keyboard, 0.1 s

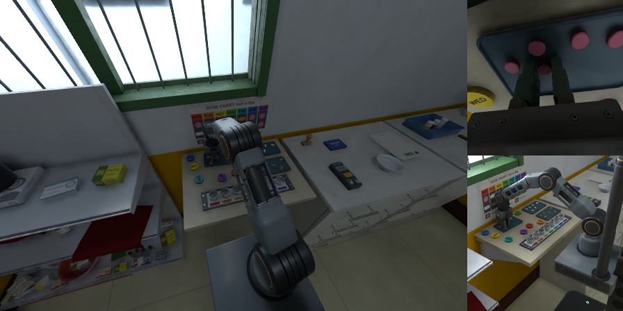R -105 629 590, 1 100 0, 98 -1 18, 19. Base. Camera 649, 0 72 69, 100 0 0

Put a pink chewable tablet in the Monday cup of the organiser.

> x5
